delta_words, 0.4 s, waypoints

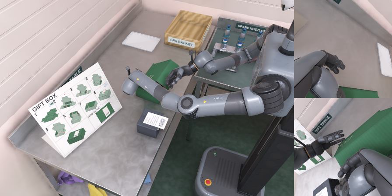R 126 924 951, -55 30 -78, -58 54 62, 16, tips 17 30 123, 25 63 125, 6 63 124, -14 63 120. L -57 984 1064, 58 30 76, 72 -61 -32, 80, tips 16 2 124, 28 -95 125, 6 -95 124, -17 -95 121. Base. Camera 1099, 0 74 67, 100 0 0

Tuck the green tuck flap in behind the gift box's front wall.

R left 1 tipaway 0 open 1t500500500i500500500m500501499r500501500 L right 16 down 6 near 5 cw 3 close 1t500500500i501500500m500500500r500500500
